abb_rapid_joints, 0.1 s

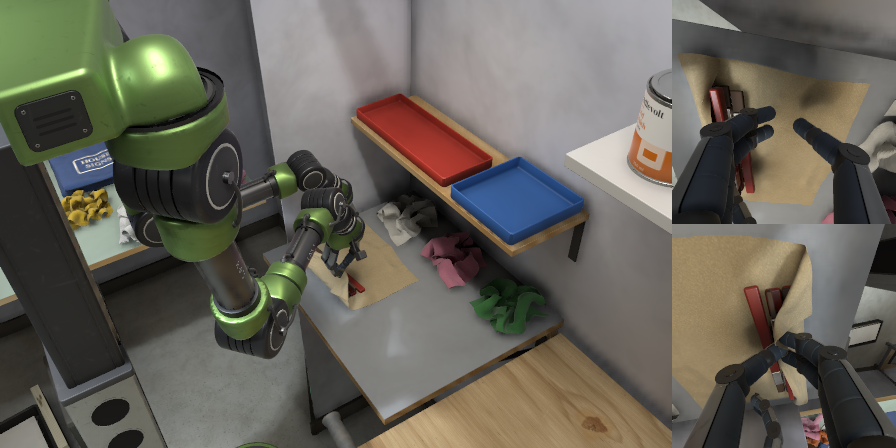R joints -41 6 88 -16 -65 -136, 442 89 949, -14 14 -98, -99 -5 13, 0, tips 0 -6 146, 12 3 147, -12 3 147. L joints -4 -4 98 -5 -54 -172, 508 204 942, 0 0 -100, 100 6 0, 20, tips 0 19 145, 12 -18 147, -12 -18 147. Torso joints 816. Base. Camera -50 -884 1997, 35 68 -64, 86 -50 -7
T_ROB_R: MoveAbsJ [-40.5,6.2,88.1,-15.5,-64.6,-135.8], vmax, fine, tool0;
T_ROB_R: g_MoveTo 0.0;
T_ROB_R: Set_thumb [0.0,-5.7,145.9];
T_ROB_R: Set_index [11.5,3.3,147.4];
T_ROB_R: Set_middle [-11.5,3.1,146.9];
T_ROB_L: MoveAbsJ [-3.5,-3.9,97.6,-5.4,-53.8,-171.7], vmax, fine, tool0;
T_ROB_L: g_MoveTo 19.7;
T_ROB_L: Set_thumb [0.0,18.9,145.3];
T_ROB_L: Set_index [11.5,-17.6,146.8];
T_ROB_L: Set_middle [-11.5,-18.3,146.6];
Set_torso [815.9];
Set_base [0.0,0.0,0.0];

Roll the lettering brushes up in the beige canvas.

T_ROB_R: MoveAbsJ [-39.0,8.1,85.5,-12.6,-64.8,-138.7], vmax, fine, tool0;
T_ROB_R: g_MoveTo 0.1;
T_ROB_R: Set_thumb [0.0,3.6,141.7];
T_ROB_R: Set_index [11.5,-4.7,144.2];
T_ROB_R: Set_middle [-11.5,-4.0,143.8];
T_ROB_L: MoveAbsJ [-3.4,-3.2,97.9,-5.3,-54.8,-171.9], vmax, fine, tool0;
T_ROB_L: g_MoveTo 19.9;
T_ROB_L: Set_thumb [0.0,18.9,145.6];
T_ROB_L: Set_index [11.5,-18.0,146.9];
T_ROB_L: Set_middle [-11.5,-18.9,146.5];
Set_base [0.1,-0.1,0.0];
